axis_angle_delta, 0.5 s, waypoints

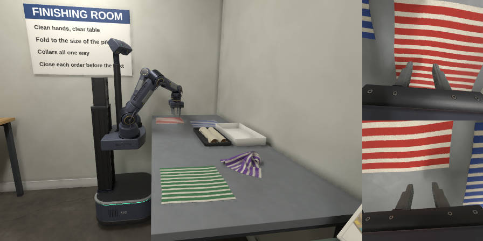R 442 4 73, 1 -1 -100, 100 0 1, 37. L 442 153 73, 1 0 -100, -100 0 -1, 39. Base. Camera 235 -1595 401, 15 96 -22, 99 -15 1

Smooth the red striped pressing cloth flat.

right position: -10.4 5.1 -1.6; rotation: 0.31 0.95 -0.09 0.6; gripper: 3.1
left position: -10.4 5.2 -1.6; rotation: 0.07 0.92 0.40 0.1; gripper: 3.4
base: 0.0 0.0 0.0
